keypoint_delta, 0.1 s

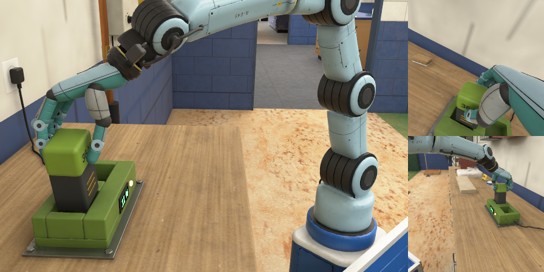R -226 265 636, -14 97 -22, -99 -14 0, 54, tips 20 19 148, 25 92 149, 5 90 149, -14 89 145, -33 101 130. Camera 425, 0 35 94, 100 -1 0

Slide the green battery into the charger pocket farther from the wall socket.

R499526502487498501517503502t502541489i499476494m500488497r500494499l500499500
